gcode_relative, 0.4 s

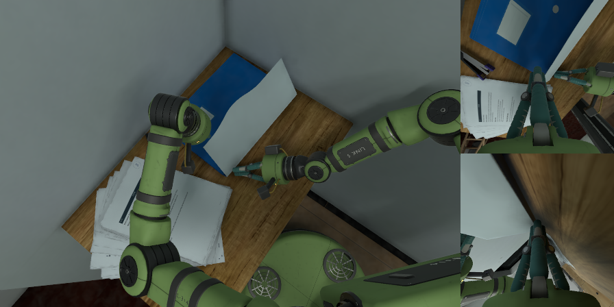R 433 200 765, 30 82 -49, -17 -46 -87, 2. L 514 269 881, 20 -23 -95, 15 -95 26, 2. Camera 190 265 1589, 34 -6 -94, -22 -98 -1

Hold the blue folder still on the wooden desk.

T1 G91 G1 X-10.4 Y-5.6 Z6.1 A0.0 B0.0 C0.0 S0.3
T2 G91 G1 X-47.9 Y-37.8 Z3.7 A0.0 B0.0 C0.0 S0.1
